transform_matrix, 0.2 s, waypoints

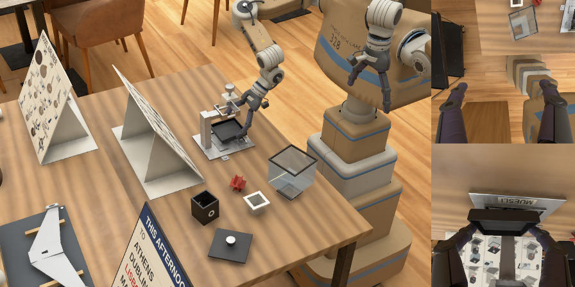R 455 -140 46, 65 -1 -76, -1 100 -3, 93, tips 0 -55 146, 0 55 147. L 275 304 385, 0 0 -100, 0 -100 0, 126, tips 0 75 146, 0 -74 147. Base. Camera 1161 1189 1171, -34 -70 -63, -90 44 -1
right matrix: -0.758 -0.009 0.652 0.455 -0.025 1.000 -0.015 -0.140 -0.651 -0.027 -0.758 0.046; gripper: 0.093; thumb: 0.000 -0.055 0.146; index: 0.000 0.055 0.147
left matrix: 1.000 0.002 -0.002 0.275 0.002 -1.000 -0.002 0.304 -0.002 0.002 -1.000 0.385; gripper: 0.126; thumb: 0.000 0.075 0.146; index: 0.000 -0.074 0.147
base: 0.000 0.000 0.000

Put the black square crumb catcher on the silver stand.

right matrix: -0.704 -0.015 0.710 0.468 -0.044 0.999 -0.022 -0.126 -0.709 -0.047 -0.704 0.045; gripper: 0.079; thumb: 0.000 -0.030 0.145; index: 0.000 0.019 0.143
left matrix: 1.000 0.002 -0.003 0.275 0.002 -1.000 -0.003 0.304 -0.003 0.003 -1.000 0.385
